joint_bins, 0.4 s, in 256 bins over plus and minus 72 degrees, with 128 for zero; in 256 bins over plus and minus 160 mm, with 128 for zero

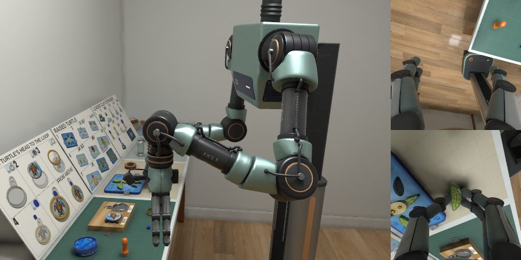R joints -3 -1 98 -1 -95 -141, 403 -233 29, 0 0 -100, -78 63 0, 16, tips 0 -16 145, 12 17 146, -12 17 146. L joints 3 30 115 34 -115 104, 409 344 187, 0 0 -100, 0 -100 0, 126, tips 0 75 145, 12 -74 147, -12 -74 147. Torso joints 839. Base. Camera 445 1086 615, -15 -96 -26, -99 14 4

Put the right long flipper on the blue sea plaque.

135 134 134 134 116 177 3 128 128 128 128 128 128 128 128 128 128 128 128 128 128 128 255 128 128 128 128 128 128 128 128 128 128 128 128 128
